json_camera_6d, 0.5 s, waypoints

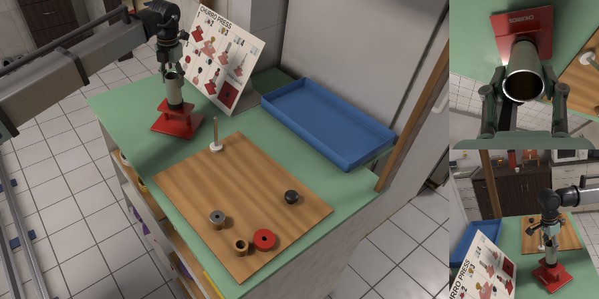R -174 -231 1137, 0 71 71, 90 31 -31, 51. Base. Camera 833, 0 -71 -71
{"arm": {"position": [-0.174, -0.231, 1.137], "rotation": [0.437, -0.634, 0.639, 0.900, 0.310, -0.308], "gripper": 0.051}, "base": [0.000, 0.000, 0.000]}

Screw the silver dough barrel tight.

{"arm": {"position": [-0.174, -0.231, 1.137], "rotation": [0.436, -0.634, 0.639, 0.900, 0.309, -0.307], "gripper": 0.066}, "base": [0.000, 0.000, 0.000]}
